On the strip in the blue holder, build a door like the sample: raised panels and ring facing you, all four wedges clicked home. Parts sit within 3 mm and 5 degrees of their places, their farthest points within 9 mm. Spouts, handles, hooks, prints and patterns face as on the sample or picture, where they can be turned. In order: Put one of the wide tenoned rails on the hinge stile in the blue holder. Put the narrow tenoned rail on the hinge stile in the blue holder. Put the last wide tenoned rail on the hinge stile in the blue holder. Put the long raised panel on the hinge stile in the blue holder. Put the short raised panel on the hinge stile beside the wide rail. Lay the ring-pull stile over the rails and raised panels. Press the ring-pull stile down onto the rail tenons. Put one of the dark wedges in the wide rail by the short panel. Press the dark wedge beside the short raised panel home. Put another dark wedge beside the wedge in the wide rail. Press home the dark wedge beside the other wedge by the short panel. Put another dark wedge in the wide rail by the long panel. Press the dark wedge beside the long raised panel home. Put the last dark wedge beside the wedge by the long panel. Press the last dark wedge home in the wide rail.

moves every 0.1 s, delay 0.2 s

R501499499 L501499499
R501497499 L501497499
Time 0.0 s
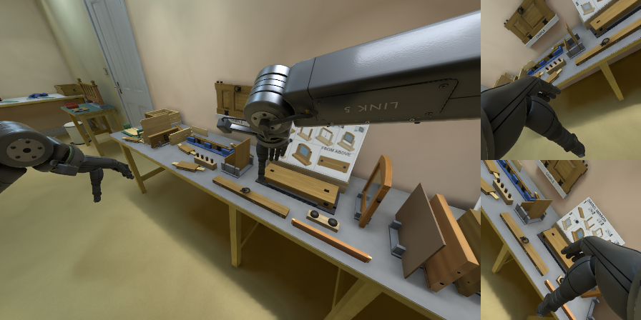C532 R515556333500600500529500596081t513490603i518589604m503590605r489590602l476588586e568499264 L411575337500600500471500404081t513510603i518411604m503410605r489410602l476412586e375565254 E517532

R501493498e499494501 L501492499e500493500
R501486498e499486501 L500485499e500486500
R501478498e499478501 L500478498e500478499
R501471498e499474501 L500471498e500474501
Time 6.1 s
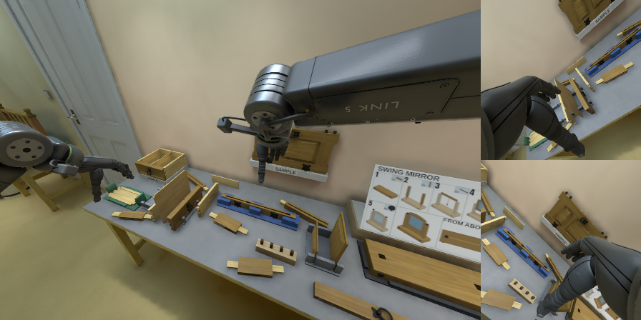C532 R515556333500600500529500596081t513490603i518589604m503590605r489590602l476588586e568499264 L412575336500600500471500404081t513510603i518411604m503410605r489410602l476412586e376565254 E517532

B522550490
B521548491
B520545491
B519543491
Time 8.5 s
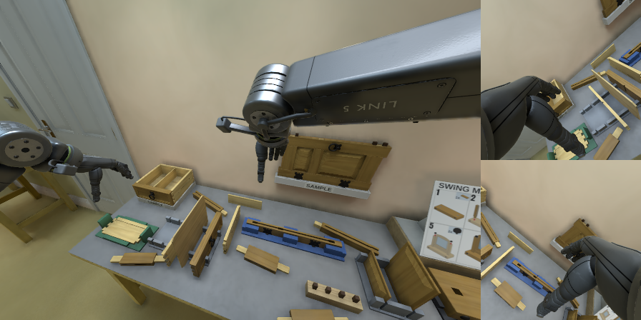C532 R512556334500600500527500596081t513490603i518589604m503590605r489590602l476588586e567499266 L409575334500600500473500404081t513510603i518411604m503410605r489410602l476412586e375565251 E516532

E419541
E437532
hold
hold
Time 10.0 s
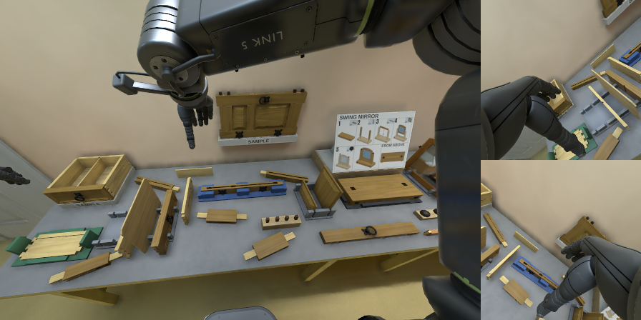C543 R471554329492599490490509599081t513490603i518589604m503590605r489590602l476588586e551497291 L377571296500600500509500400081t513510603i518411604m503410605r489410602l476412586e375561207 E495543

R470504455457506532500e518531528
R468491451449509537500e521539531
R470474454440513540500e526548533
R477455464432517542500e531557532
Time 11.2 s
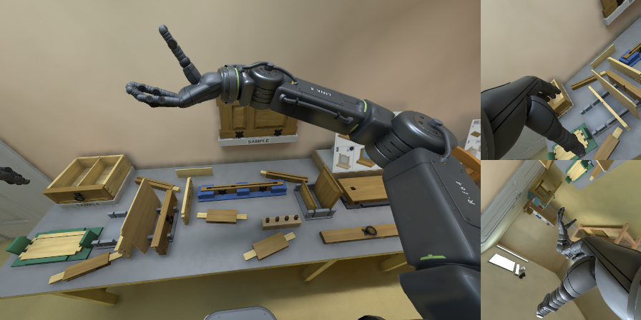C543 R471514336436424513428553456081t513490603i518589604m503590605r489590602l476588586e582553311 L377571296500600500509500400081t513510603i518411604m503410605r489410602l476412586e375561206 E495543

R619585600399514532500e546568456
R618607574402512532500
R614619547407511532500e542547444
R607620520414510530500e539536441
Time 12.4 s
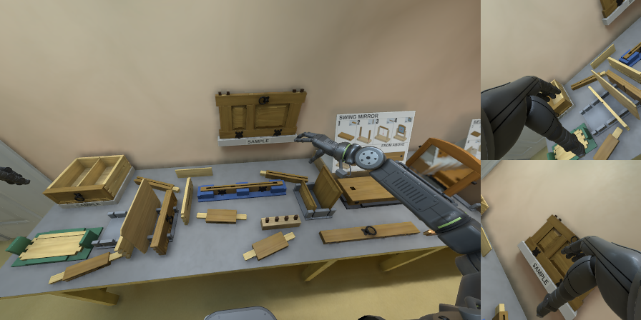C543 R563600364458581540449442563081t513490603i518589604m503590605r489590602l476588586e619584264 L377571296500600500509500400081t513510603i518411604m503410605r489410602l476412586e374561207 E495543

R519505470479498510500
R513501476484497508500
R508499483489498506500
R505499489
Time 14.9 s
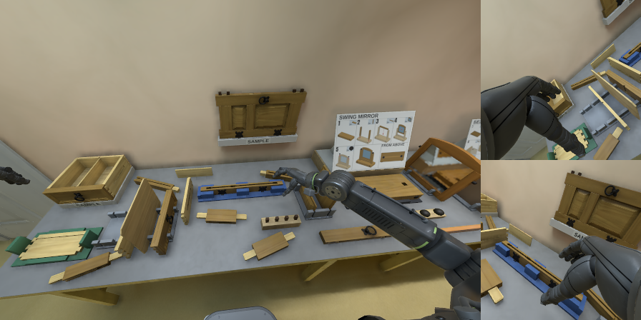C543 R535623346453588508469475592066t513502606i518579606m503582605r490583602l476583588e614593266 L377571296500600500509500400081t513510603i518411604m503410605r489410602l476412586e374561207 E495543

R441532495493511496500
R441531494493511496500
R441532494493510496500
R440532494493510496500
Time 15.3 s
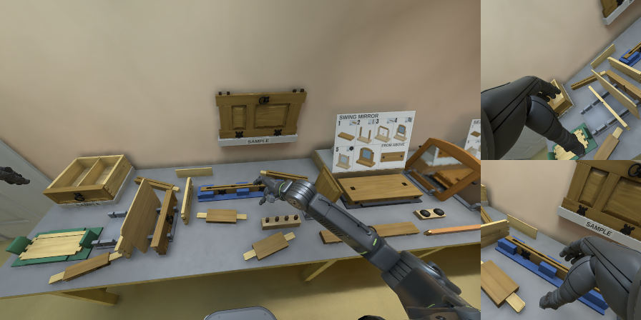C543 R513636345458591506483486598073t513497605i518582605m503583605r490583602l476583588e589614271 L377571296500600500509500400081t513510603i518411604m503410605r489410602l476412586e375561207 E495543

R441532494493510496500
R442533494493511496500
R447535494494510497500e441509502
R462539495496507498500e458505499
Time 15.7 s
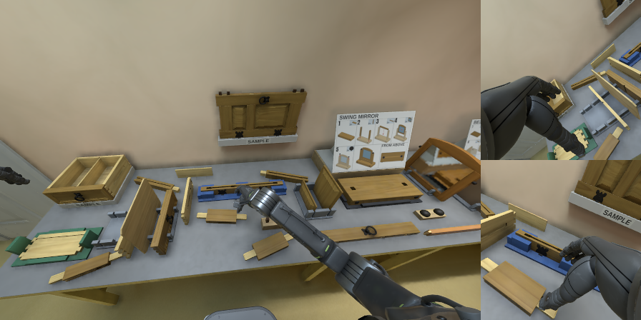C543 R492647343463593502495495600074t513496605i518582605m503583605r490583602l476583588e566623273 L377571296500600500509500400081t513510603i518411604m503410605r489410602l476412586e375561207 E495543

R479540497498504499500
R493531498
hold
hold
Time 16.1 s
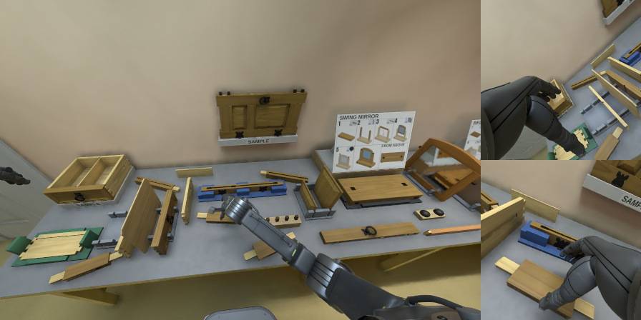C543 R480659342466594501502500600074t513496605i518582605m503583605r490583602l476583588e556624272 L377572296500600500509500400081t513510603i518411604m503410605r489410602l476412586e375561207 E495543

hold
hold
hold
hold
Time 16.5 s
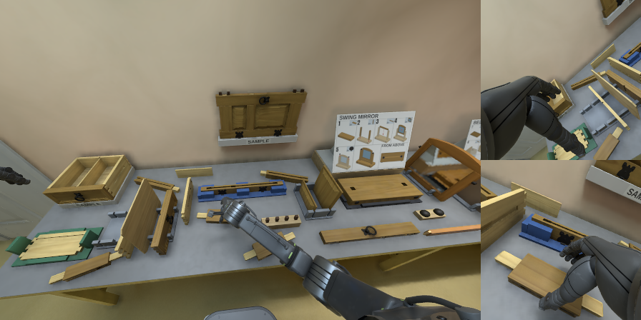C543 R479663341466594501503500600074t513496605i518582605m503583605r490583602l476583588e555624272 L377571296500600500509500400081t513510603i518411604m503410605r489410602l476412586e375561207 E495543

hold
R502499500
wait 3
R502510500
R502520501t500503500i500497500m500497500r500497500l500497502
R502526500i500498500m500499500r500496500
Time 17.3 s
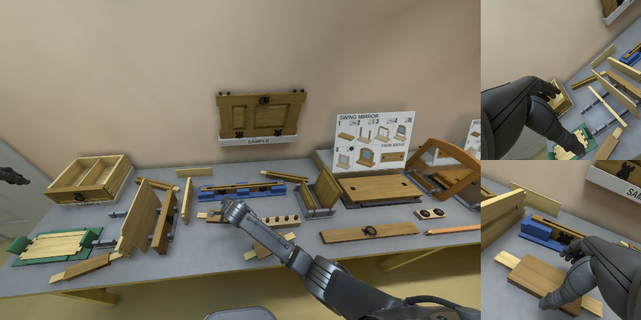C543 R480663342466594501503500600074t513496605i518582605m503583605r490583602l476583588e555624272 L377571296500600500509500400081t513510603i518411604m503410605r489410602l476412586e375561207 E495543

R501526500t500510501i500495501m500497500r500494500l501495502
R501520499t500503500i500496500m500496500r500496500l501491502
R501514499t500507500i500491500m500490500r500493500l500491502
R501507499t500500499i500501500m500499500r500497500l500498501
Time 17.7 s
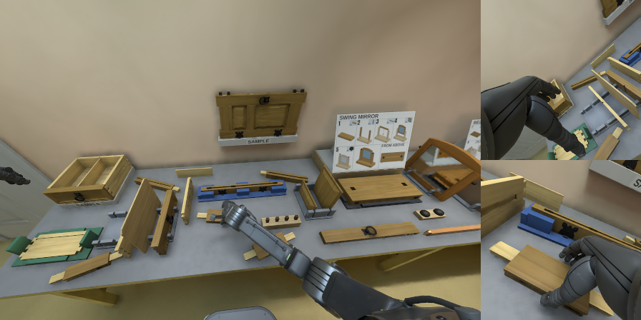C543 R480673342466594501503500600063t513503605i518578606m503580605r490578602l477577591e554625270 L377571296500600500509500400081t513510603i518411604m503410605r489410602l476412586e375561207 E495543

Rt500511500i500496500m500497500r500496500l500500501
Rt501520499i500492500m500497500
Rt501524498i500488500m500494500
Rt501524496i500487499m500493499r500496500
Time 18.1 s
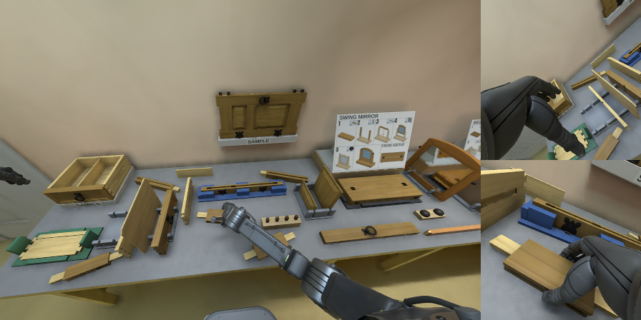C543 R480675342466594501503500600056t513507605i518574606m503575605r490574602l477576592e553625270 L377571296500600500509500400081t513510603i518411604m503410605r489410602l476412586e375561207 E495543

hold
Rt500523496i500486499
Rt499523496
R501492499
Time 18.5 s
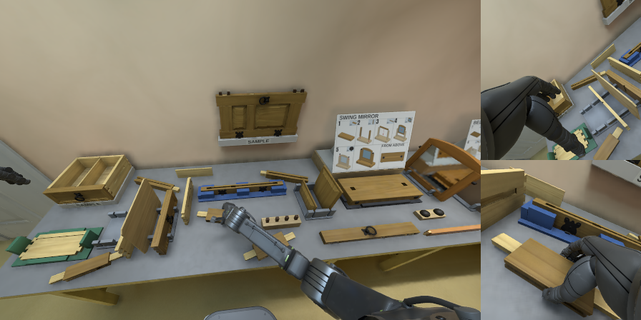C543 R480675342466594501503500600054t514508605i518574605m503574605r490573602l477576592e553625270 L377571296500600500509500400081t513510603i518411604m503410605r489410602l476412586e375561207 E495543

R501480499
R500469501502498499500
R497463503505495496500e505495512
R495465505508492492500
R493473507511489490500
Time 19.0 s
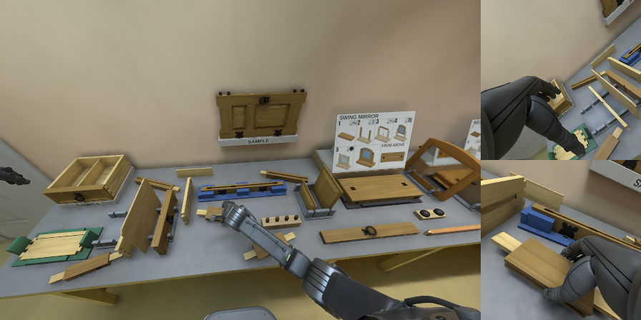C543 R480668342467594502502499600054t514508604i518574605m503574605r489573602l477575592e555625271 L377571296500600500509500400081t513510603i518411604m503410605r489410602l476412586e375561207 E495543

R493480509512487488500
R492483510513486488500t498523497
R492484509513486488500
R492484509514486488500
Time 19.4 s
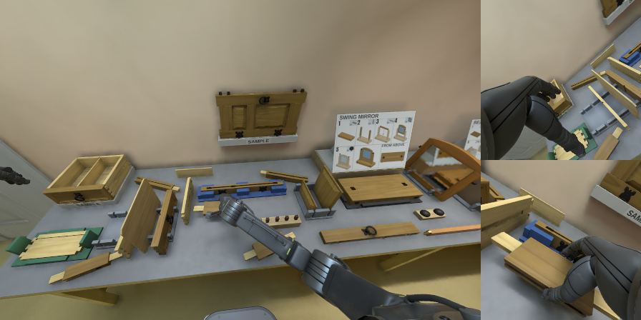C543 R478659345478597510488487598054t514508604i518574605m503574605r489573602l477575592e555622277 L377571296500600500509500400081t513510603i518411604m503410605r489410602l476412586e375561207 E495543

R493485509514486488500
R493486509514486488500
R493485510514486488500
R493485509513486488500
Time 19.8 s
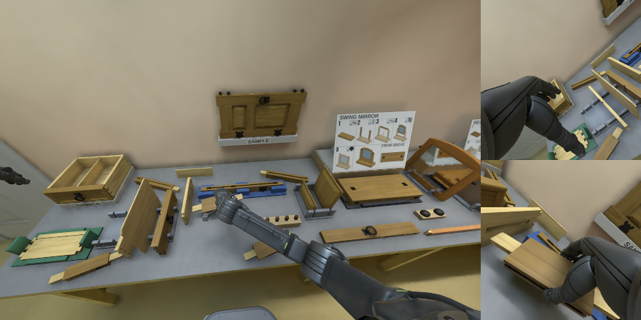C543 R475654349489597523469475592054t513507605i518573605m503573605r489573602l477575592e554619281 L377571296500600500509500400081t513510603i518411604m503410605r489410602l476412586e375561207 E495543

R493485509513486487500
R492485509514486487500
R493486509514486488500
R493486509514486488500
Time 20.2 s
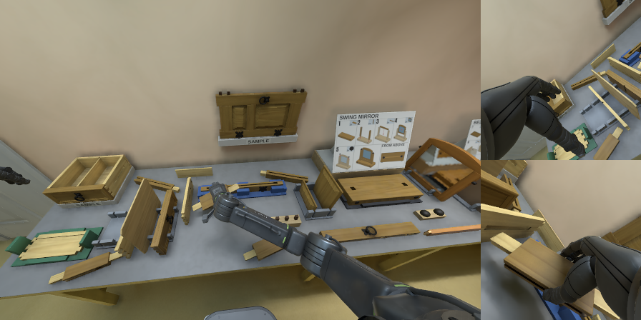C543 R473649353499593537450467580054t513507605i518573605m503573605r489573602l477575592e554616286 L377571296500600500509500400081t513510603i518411604m503410605r489410602l476412586e375561207 E495543

R493486509513486488500
R493486509513486488500
R494486509513486488500e501485517
R494486509514486488500
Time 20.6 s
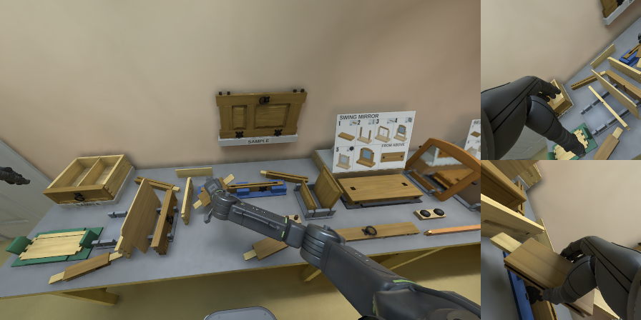C543 R470645357504585552433464565054t513507605i518573605m503573605r489573602l477575592e554612291 L377571296500600500509500400081t513510603i518411604m503410605r489410602l476412586e375561207 E495543

R494486509514486487500
R494486509514486487500
R494486509513486487500
R494486509513486488500
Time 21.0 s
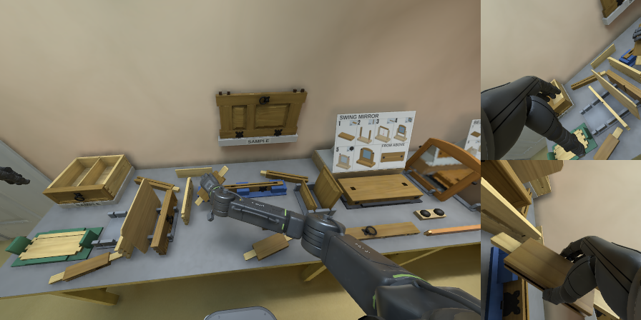C543 R468640361507575566418466546054t513507605i518573605m503573605r489573602l477575592e555607296 L377571296500600500509500400081t513510603i518411604m503410605r489410602l476412586e375561206 E495543

R494486509513486488500
R494486509514485488500
R494486509514486488500t498524497i499488500l501499500
R495486510514486488500
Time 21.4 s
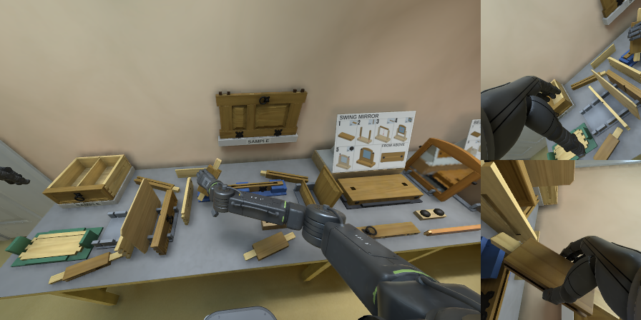C543 R465636364505564577409472530054t513507605i518573605m503573605r489573602l477575592e555603299 L377571296500600500509500400081t513510603i518411604m503410605r489410602l476412586e375561207 E495543

R495486510513486488500
R495487510513486487500
R495487510513486487500
R495486510514486487500
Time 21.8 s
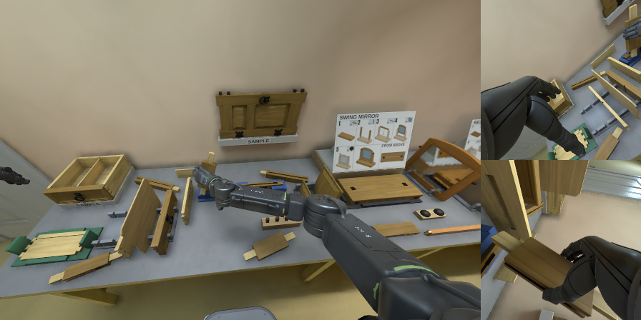C543 R462630368499548588401485507054t513507605i517574606m503573605r489573602l478574592e555596304 L377571296500600500509500400081t513510603i518411604m503410605r489410602l476412586e375561206 E495543

R496494508511488490500
R498510504
R500518501503497498500
R501515499
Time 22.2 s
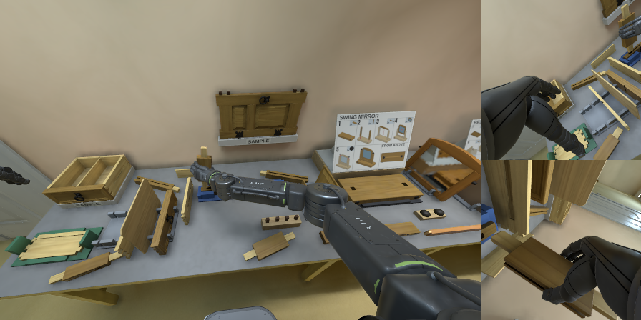C543 R460627372492536593400498492054t513507605i517574606m503573605r489572602l478574592e555591307 L377571296500600500509500400081t513510603i518411604m503410605r489410602l476412586e375561206 E495543

Rt497524496i500487499m501495500r501497500l499500500
R501501499500500500500
hold
hold
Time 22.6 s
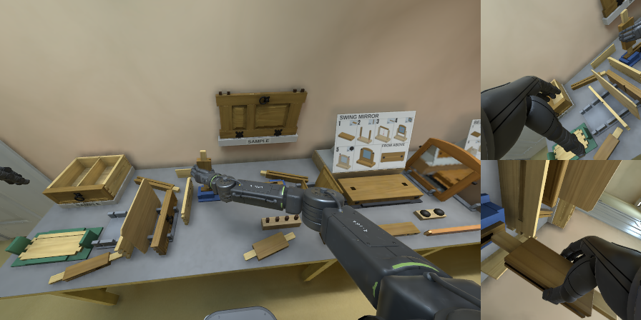C543 R460631372490534593401500489054t513507605i517573605m503573605r490572602l477574592e553595305 L377571296500600500509500400081t513510603i518411604m503410605r489410602l476412586e375561206 E495543

R500501499503500498500
R500502498505500496500
R500504498506500495500
R501504498505499496500
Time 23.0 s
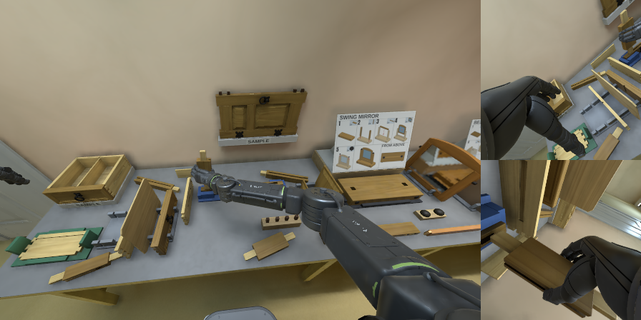C543 R460632373490533594401501489054t513507605i517573605m504573605r490573602l477574592e553595305 L377571296500600500509500400081t513510603i518411604m503410605r489410602l476412586e375561206 E495543

R501504499
R501504499502500499500
R501505499
R502505499
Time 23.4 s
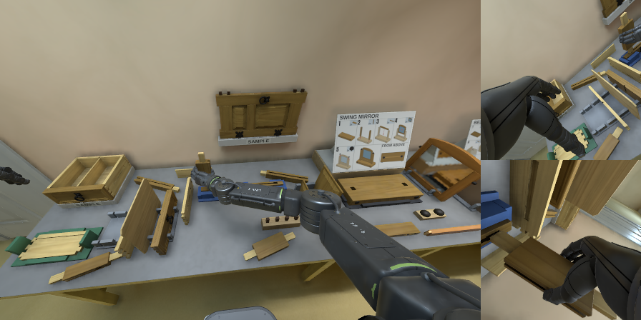C543 R460634372491529595401506489054t513507605i517573605m504573605r490573602l477575592e552596304 L377571296500600500509500400081t513510603i518411604m503410605r489410602l476412586e375561206 E495543

R502506499
R502505499t499524496l499500500
R502505499
hold
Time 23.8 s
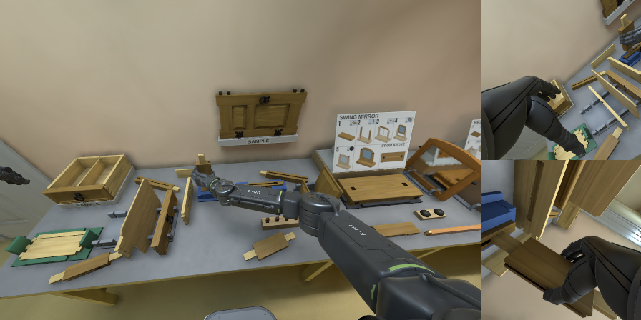C543 R460635373491528596401506489054t512507605i517573605m504573605r490573602l477575592e551598303 L377571296500600500509500400081t513510603i518411604m503410605r489410602l476412586e375561207 E495543

hold
Rt502524497i501487500
hold
hold
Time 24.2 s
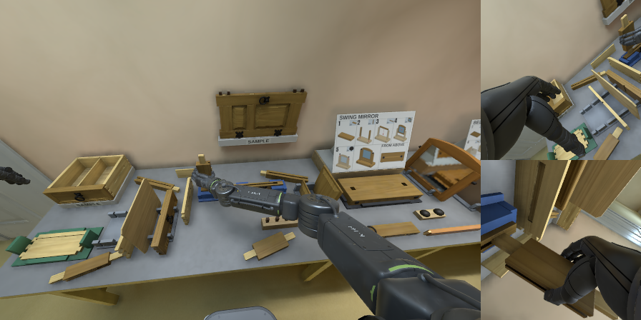C543 R460636373491528596401506489054t511507604i517573605m504573605r490573602l476575592e551598303 L377571296500600500509500400081t513510603i518411604m503410605r489410602l476412586e375561207 E495543

R502504500500500500500t503530494i501484499m500493499r500496500l500499500e498500500
R502507500t503531494i501483499e498502498
R503509500500500501500t504533493i501481498m500490499e497505496
R503511500
R503513500m500491499
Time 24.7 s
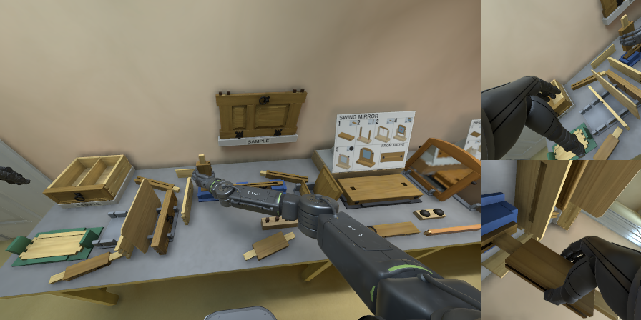C543 R460637373491527596401506489053t511507604i517573606m503573605r489573602l476575592e551599303 L377571296500600500509500400081t513510603i518411604m503410605r489410602l476412586e375561207 E495543

R502513500
R502510500
Rt504531494i501484499m501492499l501500500
Rt504530494m501493499
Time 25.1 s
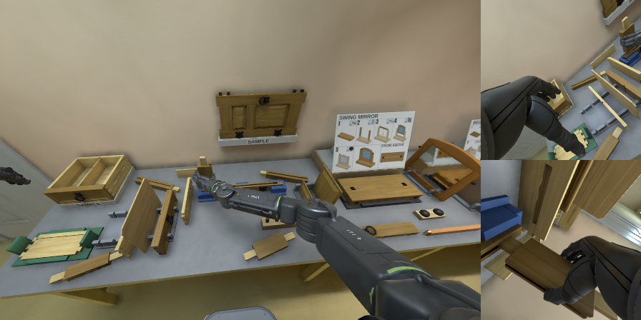C543 R460640373491527596401505489053t512507605i517573605m503573605r489572602l476574592e549601301 L377572297500600500509500400081t513510603i518411604m503410605r489410602l476412586e375561207 E495543

Rt504529495i501485499
Rt504528495m500493499
Rt504527495r500497499
R501504499500499500500
R501507500
R502509500
R502511500
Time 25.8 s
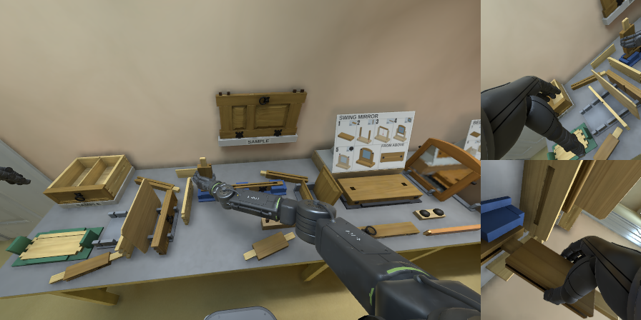C543 R460641373490527596401505488053t512507604i517573605m503573605r489573602l476575592e549602301 L377571296500600500509500400081t513510603i518411604m503410605r489410602l476412586e375561207 E495543

R502512499
R502513499t505526496i502485499r500496500
R502513500i502486499l499500500
R502514500
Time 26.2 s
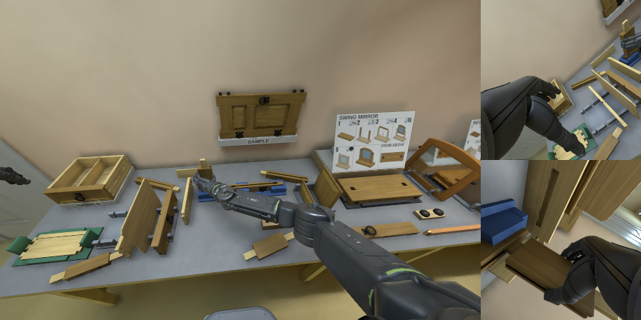C543 R460643373490527596401505488053t511507604i517573605m503573605r489573602l476575592e548604299 L377571297500600500509500400081t513510603i518411604m503410605r489410602l476412586e375561207 E495543

R502514500i501486499
R501515499t505526496
R502513499
R502510499
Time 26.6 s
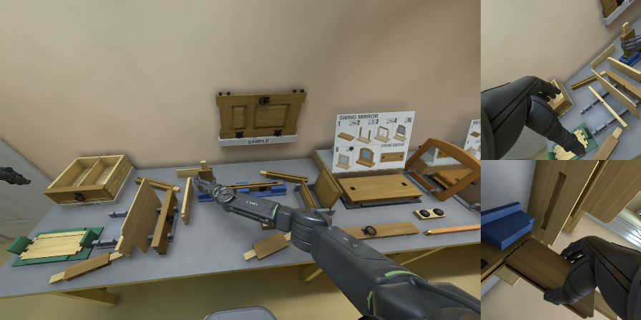C543 R460647373490527596401505488053t511507604i517573605m502573605r489572602l475575592e546607296 L377571297500600500509500400081t513510603i518411604m503410605r489410602l476412586e375561207 E495543

Rt509526496m501494499l501500500
hold
hold
R502505499500500499500
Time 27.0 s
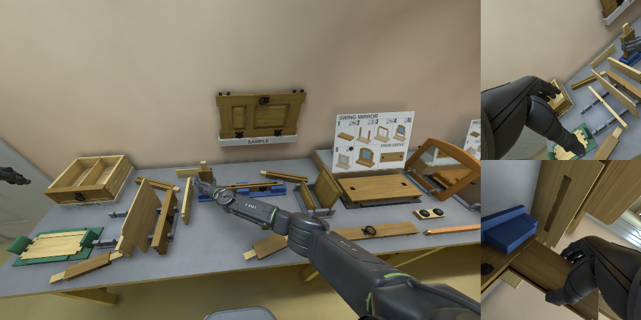C543 R460649374489527596401505488054t509507604i517573605m502573605r489572602l476575592e545608295 L377571297500600500509500400081t513510603i518411604m503410605r489410602l476412586e375561207 E495543

Rt511526496
hold
Rt508520498i500489500m501495500r500497500l499500500
R501501500499500500500t501507500i500496500m500498500r500499500l499500500
R500498500499499500500t498500500i500501500m500501500r500501500l500501500
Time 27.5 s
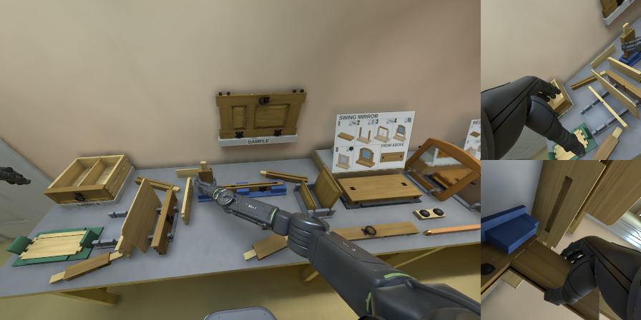C543 R460649373489526596401505488054t511507604i517573605m502573605r489572602l476575592e545608295 L377571297500600500509500400081t513510603i518411604m503410605r489410602l476412586e375561207 E495543

Rt499499500i501501500m500501500r500502500l501502499
Rt499499500i500502500m500502500r500503500l501503499
Rt500499500i500503500m500503500r500503500l500503499
R501498498t500494500i500506500m500506500r500506500l500505498 L501502497t500498501i500502501m500503500r500503500l500502501
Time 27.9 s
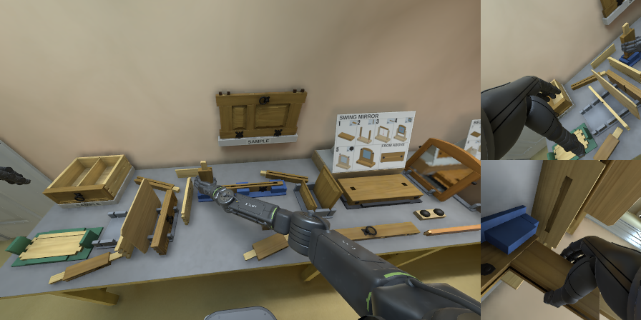C543 R460649373489527596401505487058t510504604i517575605m502574605r488574602l476576592e545607295 L377571296500600500509500400081t513510603i518411604m503410605r489410602l476412586e375561207 E495543

R502496495t501490500i500507500m500507500r501507500l500506497 L496519497501498498500t500492501i500508501m500508500r500508500l500506503e503513494
R503494489t502493500i501504500m501504500r501505500l501504498 L490539496501496495500t500489501i500512501m500512500r500512500l500508504e507524488
R505486476499500501500t502498500l500502499 L487554495502494493500t500488500i500512500m500512500r500512500e511533485
R510477466498501502500 L486560495502494493500t500492501i500503500m500501500r500505500l500504502e513533483
